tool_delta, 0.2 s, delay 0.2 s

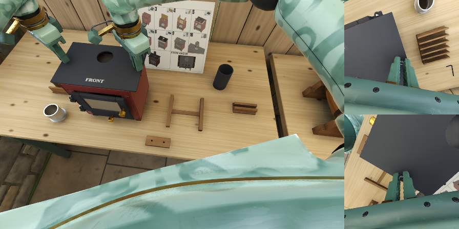R -110 397 374, 0 100 -1, -64 0 77, 8. L -359 397 407, -1 100 0, -78 -1 62, 9. Base. Head -14 64. Camera 655, 0 90 44, 100 0 0

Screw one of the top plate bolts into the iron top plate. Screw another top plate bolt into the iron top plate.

R499500501501499499515 L500501500500500500510 B500500500
